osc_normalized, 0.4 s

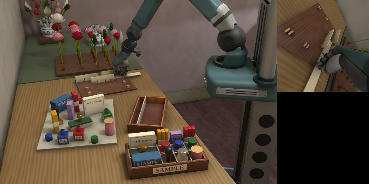R 564 -170 29, -17 -36 -92, 93 26 -27, 0, tips 14 43 123, 22 53 125, 4 51 125. Base. Camera 190 1269 637, 19 -88 -44, -98 -19 -2

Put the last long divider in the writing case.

[0.014, 0.010, 0.264, 0.000, 0.000, 0.000, 1.00, 0.000, 0.000, 0.000, -0.001, -0.007, 0.001, 0.000, 0.000, 0.000, -0.001, 0.000, -0.001]
